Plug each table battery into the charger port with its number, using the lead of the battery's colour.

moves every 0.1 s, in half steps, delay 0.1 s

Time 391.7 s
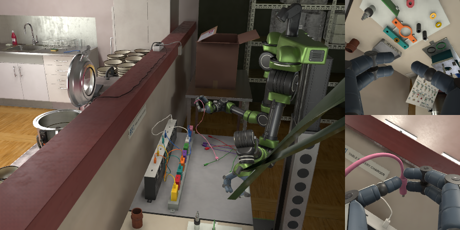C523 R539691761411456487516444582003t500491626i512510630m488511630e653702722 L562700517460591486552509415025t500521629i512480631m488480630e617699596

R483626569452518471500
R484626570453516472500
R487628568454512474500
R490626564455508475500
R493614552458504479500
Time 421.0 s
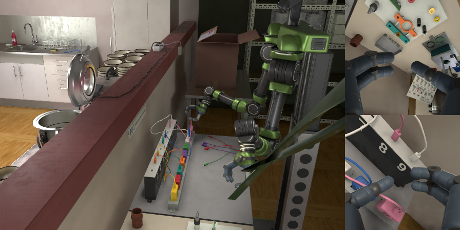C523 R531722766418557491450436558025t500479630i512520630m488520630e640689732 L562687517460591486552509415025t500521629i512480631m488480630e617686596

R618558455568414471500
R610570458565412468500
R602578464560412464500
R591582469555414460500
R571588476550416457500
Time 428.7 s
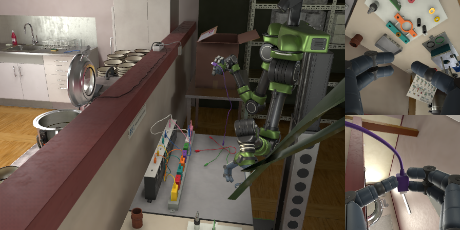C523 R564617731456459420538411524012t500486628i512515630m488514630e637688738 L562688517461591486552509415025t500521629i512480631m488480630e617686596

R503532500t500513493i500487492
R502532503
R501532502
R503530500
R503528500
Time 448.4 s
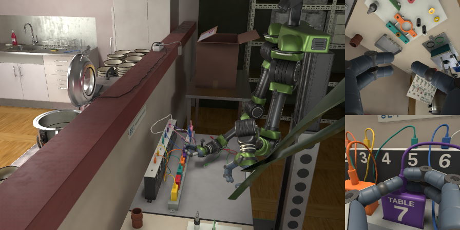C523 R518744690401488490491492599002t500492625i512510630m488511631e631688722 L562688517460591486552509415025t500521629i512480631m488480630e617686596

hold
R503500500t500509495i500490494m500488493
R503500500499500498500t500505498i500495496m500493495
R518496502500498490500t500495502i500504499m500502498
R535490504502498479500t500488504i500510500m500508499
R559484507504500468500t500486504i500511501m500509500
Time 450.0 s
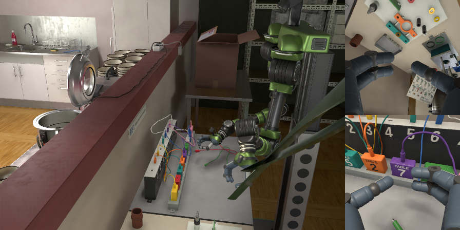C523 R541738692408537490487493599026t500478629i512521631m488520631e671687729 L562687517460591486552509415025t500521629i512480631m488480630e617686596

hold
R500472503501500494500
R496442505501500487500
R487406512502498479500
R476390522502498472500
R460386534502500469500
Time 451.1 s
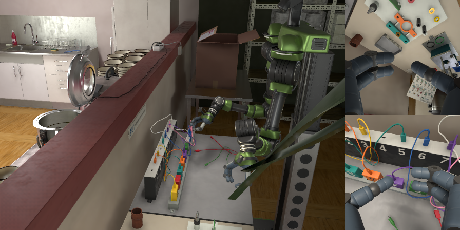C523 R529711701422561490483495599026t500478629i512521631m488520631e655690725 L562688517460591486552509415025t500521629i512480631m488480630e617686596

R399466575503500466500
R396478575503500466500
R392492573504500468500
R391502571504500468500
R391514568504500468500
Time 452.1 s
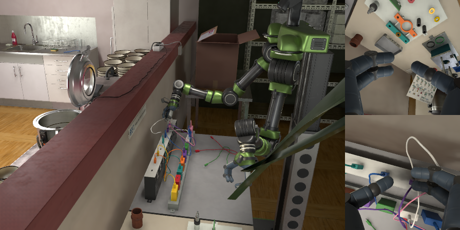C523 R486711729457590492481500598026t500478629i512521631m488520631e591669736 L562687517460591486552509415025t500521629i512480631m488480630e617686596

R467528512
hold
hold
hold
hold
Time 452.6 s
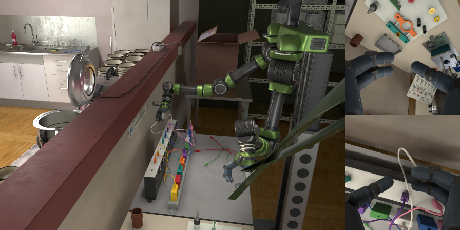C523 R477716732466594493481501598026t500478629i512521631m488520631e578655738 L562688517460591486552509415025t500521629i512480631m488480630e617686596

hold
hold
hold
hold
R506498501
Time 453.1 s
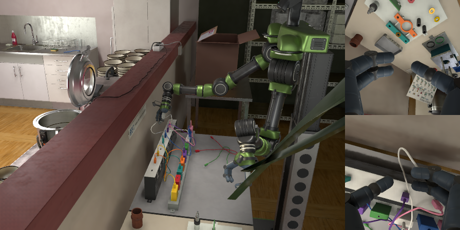C523 R477717732466594493481501598026t500478629i512521631m488520631e578655738 L562688517461591486552509415025t500521629i512480631m488480630e617686596

hold
hold
hold
hold
R503508500e496504501 L503508500e499508498
R503524500e496520501 L504524502e499524498
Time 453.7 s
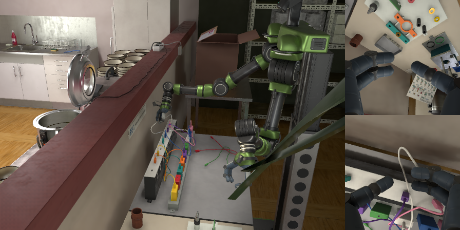C523 R478717732466594493481501598026t500478629i512521631m488520631e578656738 L562688517460591486552509415025t500521629i512480631m488480630e617686596

R504542502e496536501 L504542502e500542500
R504554502e496546501 L502554503e501552502
R502556503e496548501 L501556502e501554502
R501548502e496550501 L501548502e498552497
R503532500e497538500 L503532500e496540495
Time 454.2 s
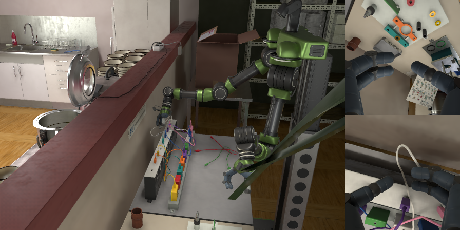C523 R478726732466594493481501598026t500478629i512521631m488520631e578663738 L562697517461591486552509415025t500521629i512480631m488480630e617694596

R503514500
hold
hold
R503514500500512500500
R503530500502524499500
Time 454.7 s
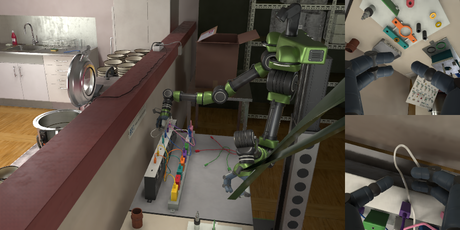C523 R477729732466594493482500598026t500478629i512521631m488520631e578668738 L562700517460591486552509415025t500521629i512480631m488480630e617699596

R503546498502534499500
R502548499502534499500
R503546498500524500500
R503536500
R503524500
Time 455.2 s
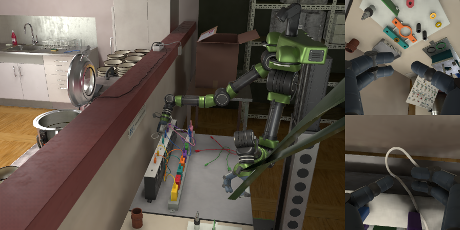C523 R478739731466594500501500600026t500478629i512521631m488520631e581672736 L562700517460591486552509415025t500521629i512480631m488480630e617699596

hold
hold
Rt500504500i500496500m500496500
Rt500505500i500495500m500495500
Rt500505500i500495500m500495500
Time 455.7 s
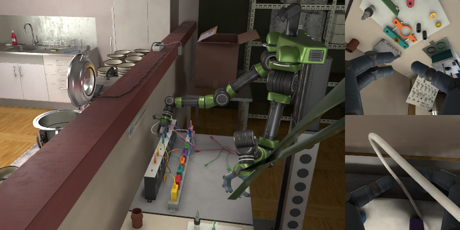C523 R477740731466594500501500600020t500481629i512518631m488518631e581672736 L562700517460591486552509415025t500521629i512480631m488480630e617699596

Rt500505500i500495500m500495500
Rt500505500i500495500m500495500
Rt500505500i500495500m500495500
Rt500505500i500495500m500495500
Rt500505500i500495500m500495500
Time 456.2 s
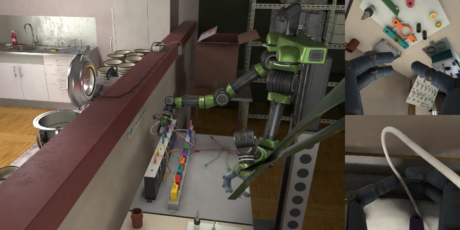C523 R477740731466594500501500600006t500488629i512511631m488511631e581672736 L562700517460591486552509415025t500521629i512480631m488480630e617699596

Rt500505500i500495500m500495500
Rt500505500i500495500m500495500
Rt500501499i500499499m500499499
Rt500503498i500497498m500497498
Rt500505497i500496498m500496498
hold
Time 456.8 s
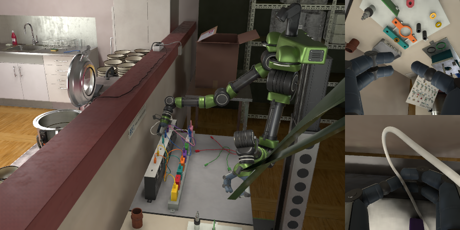C523 R477740731466594500501500600000t500493629i512506630m488506630e581672736 L562700517460591486552509415025t500521629i512480631m488480630e617699596

hold
Rm500497499
Ri500497499
R504496509500502500500
R505492521500504500500t500504498
R508488539500506500500
R509486550500506500500
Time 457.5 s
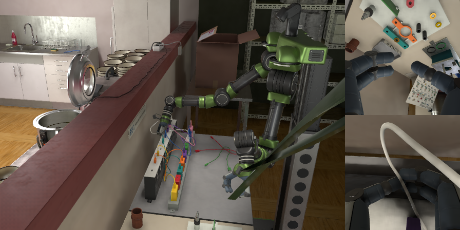C523 R478740733466594501502500600000t500496628i512504630m488504630e581672736 L562700517460591486552509415025t500521629i512480631m488480630e617699596

R509488560500506500500
R510492565500508500500
R510496562
R509498557501508502500
R508498541
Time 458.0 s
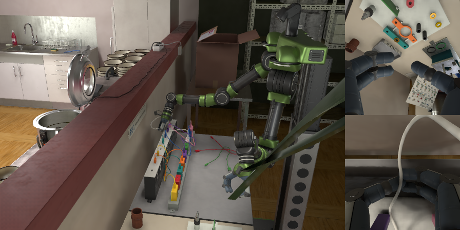C523 R479738745466594502507500600000t500496628i512504630m488504630e582672741 L562700517460591486552509415025t500521629i512480631m488480630e617699596

R506498525
hold
hold
hold
R497508500497500500500
R494518499
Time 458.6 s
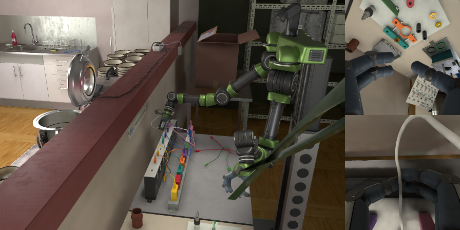C523 R480738749466594504509499600000t500496628i512504630m488504630e583672743 L562700517460591486552509415025t500521629i512480631m488480630e617699596

R492524499t500500499i500500499m500500499
R494522499t500497500i500502500m500502500
Rt500486502i500513501m500513501
Rt500479502i500520501m500521501
Rt500482501i500518501
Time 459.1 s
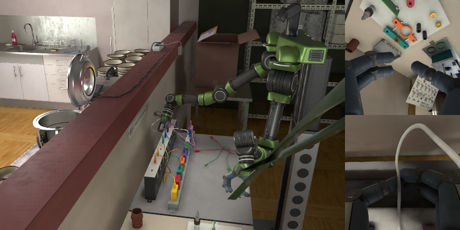C523 R478742749466594503509500600005t500488629i512510630m488510630e580668744 L562700517461591486552509415025t500521629i512480631m488480630e617699596

R503498500m500511500
hold
hold
hold
hold
R504488499
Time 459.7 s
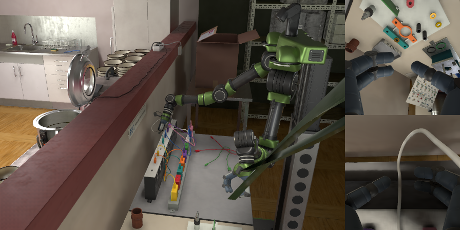C523 R478742749466594503509500600034t500474630i512525631m488525631e580668744 L562700517460591486552509415025t500521629i512480631m488480630e617699596

R504476499
R506458498
R508440497
R509428496
R511424495
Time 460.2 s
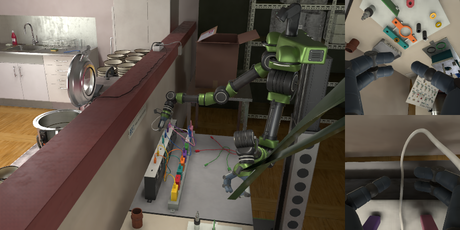C523 R478736748466594503509501600034t500474630i512525631m488525631e582671743 L562700517460591486552509415025t500521629i512480631m488480630e617699596

R509442496
hold
R506488501
hold
hold
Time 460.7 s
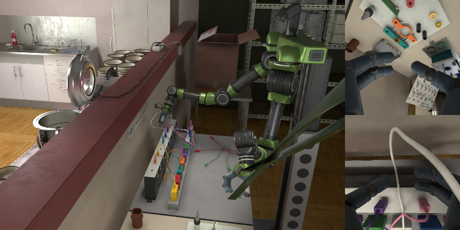C523 R479727747466594503509500600034t500474630i512525631m488525631e584673742 L562700517460591486552509415025t500521629i512480631m488480630e617699596

hold
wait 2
R502488489501498509500
R502480476503496518500
R507476458505496528500
R512480452506498535500
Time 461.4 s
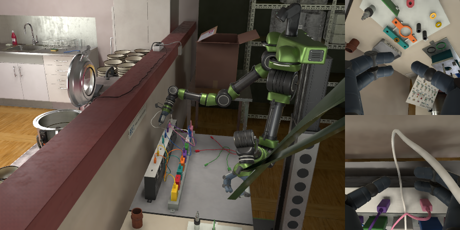C523 R479725744459591503508500600034t500474630i512525631m488525631e588677740 L562700517461591486552509415025t500521629i512480631m488480630e617699596

R518490453506500543500
R524498461507500547500
R530506473508498549500
R534508483508498549500
R535512490508498549500
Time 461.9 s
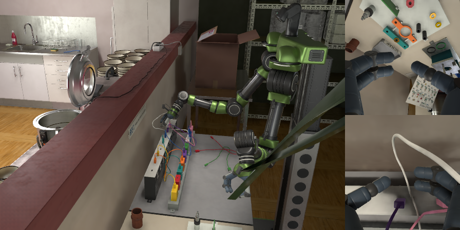C523 R482724737436576507507497600034t500474630i512525631m488525631e602689735 L562700517460591486552509415025t500521629i512480631m488480630e617699596

R535514494509500550500
R532516497509500550500
R530516498509500550500
R526514499511500549500t500503499i500498499m500498499
R523516498511502549500t500503500i500496500m500497500
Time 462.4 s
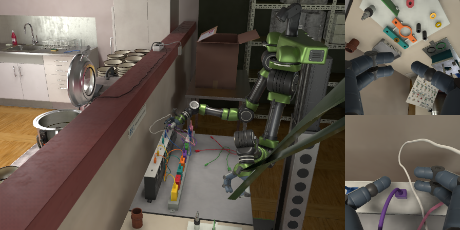C523 R488726735413549510508493599034t500474629i512525631m488525631e621698731 L562700517460591486552509415025t500521629i512480631m488480630e617699596

R519516499511502549500t500501500i500499500m500499500
R517516500509502547500t500503499i500497499m500497499
R513514501510502545500t500501500i500499500m500499500
R510514503511502539500t500503499i500498499m500498499
R507508503507502527500t500500501i500499500m500500501
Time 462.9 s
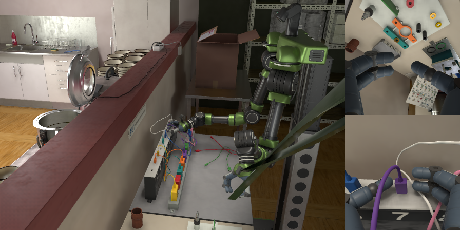C523 R491729735402515514513489599027t500478629i512521630m488521630e631700729 L562700517460591486552509415025t500521629i512480631m488480630e617699596

Rt500502499i500498499m500498500
Rt500501500i500499500m500500501
Rt500503499i500498500m500498500
Rt500500501i500500501m500500501
R501498502
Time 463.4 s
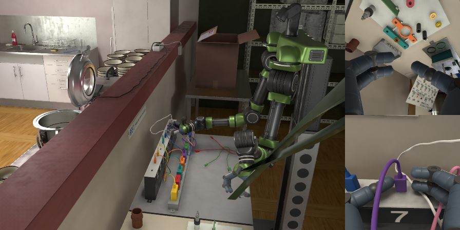C523 R491729735402509515514488598023t500480628i512520630m488520630e631700729 L562700517460591486552509415025t500521629i512480631m488480630e617699596

hold
hold
R501498502
hold
R501498502m500500499
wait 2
R497502500502500506500m500501500
R496506498503500508500t500504500i500496500m500497500
R496508498503502508500t500505500i500495500m500496500
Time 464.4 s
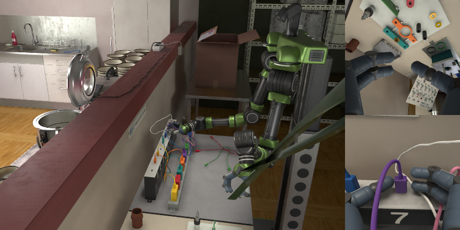C523 R490729735401507515514488598023t500479629i512520631m488520630e630700729 L562700517460591486552509415025t500521629i512480631m488480630e617699596

Rt500505500i500495500
Rt500505500i500495500m500496500
Rt500500499i500499500m500496500
Rt500499500m500496501
Rt500504498i500497498m500499499
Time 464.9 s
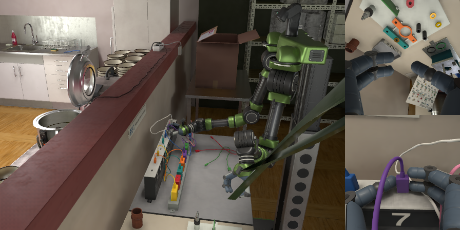C523 R490730735401505516515487598016t500483630i512516631m488515631e629700729 L562700517460591486552509415025t500521629i512480631m488480630e617699596

Rt500511494i500492496m500494496
Rt500516490i500488494m500490494
Rt500512493i500491496m500492496
Rt500513492i500490495m500491496
Rt500514491i500488494m500490495
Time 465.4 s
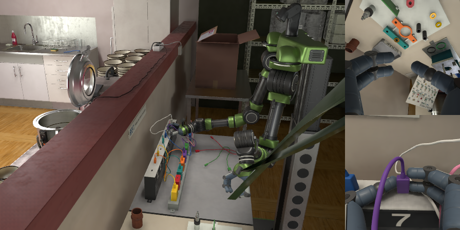C523 R490730735401505516515487598012t500486628i512514630m488514630e629700729 L562700517460591486552509415025t500521629i512480631m488480630e617699596

Rt500515489i500487493m500489494
Rt500515490
hold
hold
R503502500t500516490m500488494
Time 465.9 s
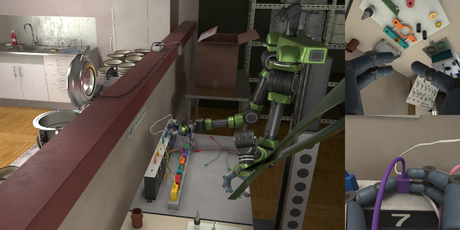C523 R490730735401505516515487598011t500486628i512514630m488514630e629700729 L562700517460591486552509415025t500521629i512480631m488480630e617699596

R501506502
R501510502i500487494
R501514502t500515490
R501518502500500500500
R503522500 L500498503
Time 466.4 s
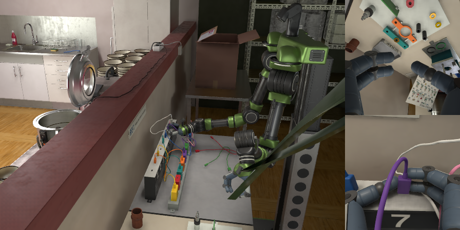C523 R490730735401504516515487598009t500488628i512513630m488515630e628700729 L562700517460591486552509415025t500521629i512480631m488480630e617699596

hold
hold
R504512502
R505504504
R505502504
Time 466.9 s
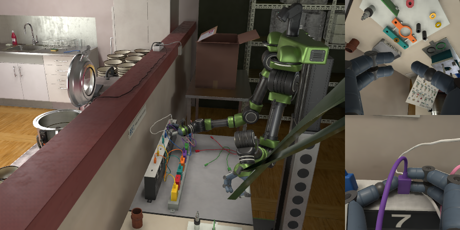C523 R489731735401504516516486598009t500488628i512513630m488515630e628700729 L562700517460591486552509415025t500521629i512480631m488480630e617699596

R504502502
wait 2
R504500502m500487494
R501498502t500509494i500492496m500491496
R504492502496500495500t500498499i500502499m500500499
R508482504492498489500t500490502i500508501m500506501
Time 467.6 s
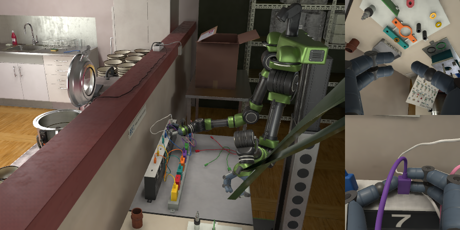C523 R489730735401505516515486598009t500488628i512513630m488515630e628700729 L562700517460591486552509415025t500521629i512480631m488480630e617699596

R510468503488498479500t500489502i500510501m500507501
R512454499485500469500t500490502m500507501
R512444496483502463500t500496501i500504500m500506501
R515438494484504460500i500501500
R524438492485504459500t500501500m500501500
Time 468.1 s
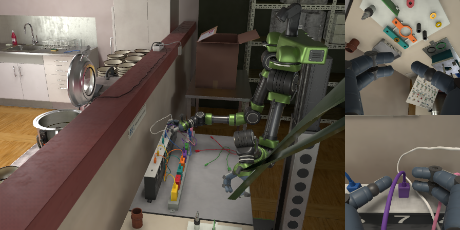C523 R491723734404524514513493599030t500476630i512522631m488523631e632700729 L562700517460591486552509415025t500521629i512480631m488480630e617699596

R535438490485504459500m500499500
R545446487485504462500m500498500
R549456487487506468500
R539472489491504477500
hold
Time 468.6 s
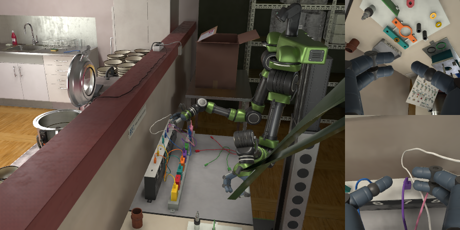C523 R498713732414550513515499599029t500477630i512522631m488523631e633701728 L562700517460591486552509415025t500521629i512480631m488480630e617699596

hold
hold
hold
hold
R517498517510496500500 L501510529504498502500
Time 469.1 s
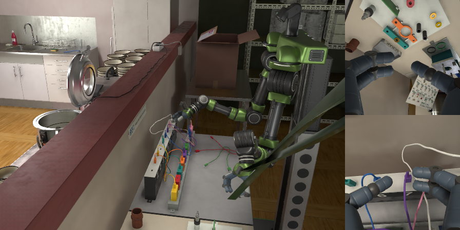C523 R500712731416553513515500599029t500477630i512522631m488522631e633701728 L562700517461591486552509415025t500521629i512480631m488480630e617699596

R533498533519490499500 L497522561508496504500
R556498554532482497500 L494538601515494507500
R568498567543478494500 L491548627520492508500
R576502576549474492500 L491554645523490508500
R578502577550474491500 L490558650524490510500
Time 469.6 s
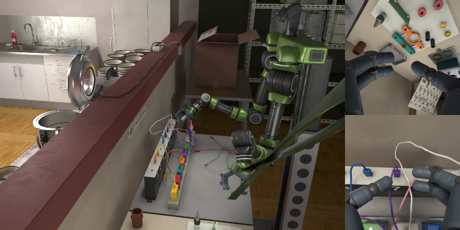C523 R508712739416552515506481598029t500477630i512522631m488522631e638702728 L560706533458590491555518418025t500521629i512480631m488480630e623701607

R579506579549474489500 L490558650524492510500
R579506579549474489500 L491558649526492509500
R577506580549474487500 L490556647525492507500
R577506580549472487500 L490558647526492506500
R576506581549474487500 L491558649526492506500
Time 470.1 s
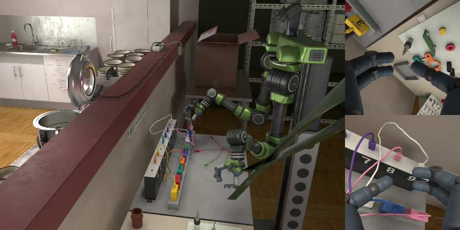C523 R524713755416552517485449585029t500477630i512522631m488522631e644702728 L558718564453588503559534427025t500521629i512480631m488480630e638702620

R578508582548474488500 L491558649528492505500
R578506582548474488500 L494556650528492505500
R578504582548472488500 L496556648527490503500
R577502583548472485500 L500554650528490502500
R578502582548472485500 L503554651530490501500
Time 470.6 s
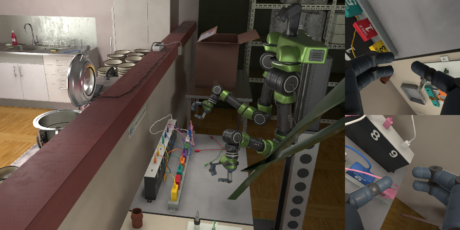C523 R540715772417553519465426558029t500477630i512522631m488522631e647702727 L556730595450585515562548438025t500521629i512480631m488480630e652700622

R580500583547472483500 L508550652530488498500
R581498582546472482500 L513548651532488497500
R582496584545472480500 L518542652531486492500
R584492585545470477500 L522538654535486490500
R585492587544470476500 L528532655534486485500
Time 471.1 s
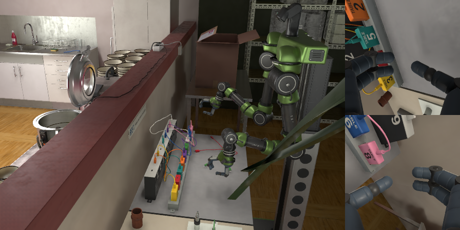C523 R556715790420557520447418523029t500477630i512522631m488522631e648702727 L558740626450582528569557455025t500521629i512480631m488480630e659698614

R585488587542470472500 L530526655534486483500
R587486587541470471500 L535522655532486477500
R589484586538468468500 L539518654532484472500
R590480588537468466500 L542514654528486467500
R592478587535468463500 L545510655526486464500
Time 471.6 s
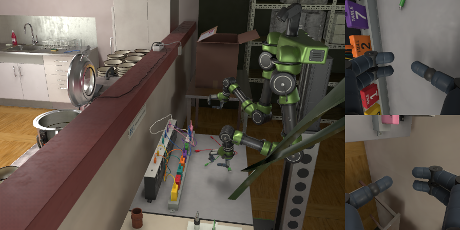C523 R572713806427565520432427490029t500477630i512522631m488522631e646702730 L564745655456581539579555474025t500521629i512480631m488480630e655699608

R592474587534468461500 L543506656524488461500
R594472585530468459500 L543500656523488456500
R594470585528468457500 L543496656521488453500
R596466586526470457500 L543490656517490451500
R596464586525470455500 L543486656513490449500
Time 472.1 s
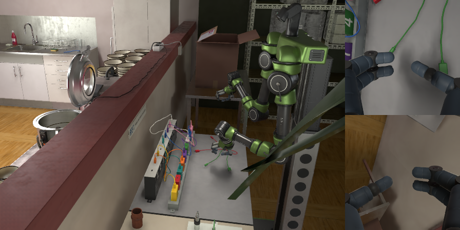C523 R593708825444580521421456456029t500477630i512522631m488522631e643701741 L575747690477584548595531491025t500521629i512480631m488480630e637702613

R594462583525470455500 L541482653513492449500
R584466573521472458500 L536482636511492453500
R570472560517478466500 L531482611508494460500
R547480538511486477500 L520486572506496474500
hold
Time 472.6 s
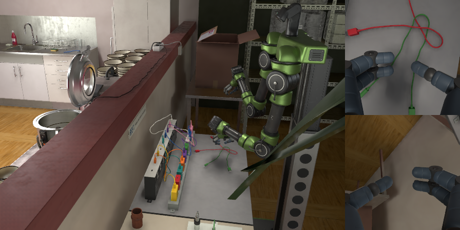C523 R610702840462590524423484438029t500477630i512522631m488522631e641699749 L583744716500585552600502497025t500521629i512480631m488480630e625702624

hold
R502498496502500499500
R502498496
hold
hold
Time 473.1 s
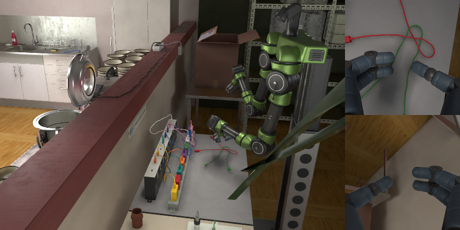C523 R613701843466591525424490435029t500477630i512522631m488522631e641698751 L584743720505584554600496498025t500521629i512480631m488480630e622701627

hold
R501498494 L500500497
L499500496
hold
R502498496
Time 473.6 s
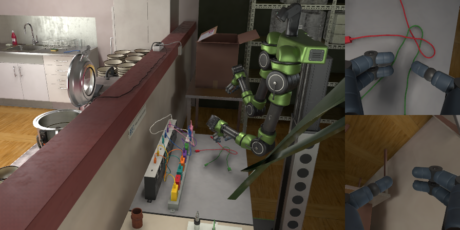C523 R613701842466591525424490435029t500477630i512522631m488522631e641699750 L584743720505584554600496498025t500521629i512480631m488480630e622701627

hold
hold
R503494498 L503494498
R503480498e500482500 L503480498e500482500
R502462499e500464500 L503462498e500464500
R500444497e500448500 L500446497e498448501
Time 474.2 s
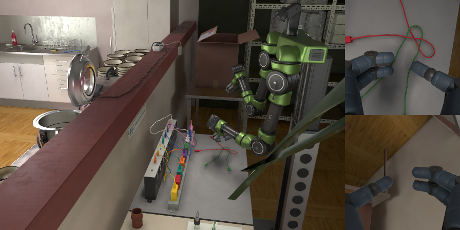C523 R613699842466591525424490435029t500477630i512522631m488522631e641696751 L584741720505584554600496498025t500521629i512480631m488480630e622699627

R502440496e498444501 L500440497e498444501
R502444496e500446500 L500444497e498444501
R503458498e500454497 L502456499e498454501
R502476499
hold
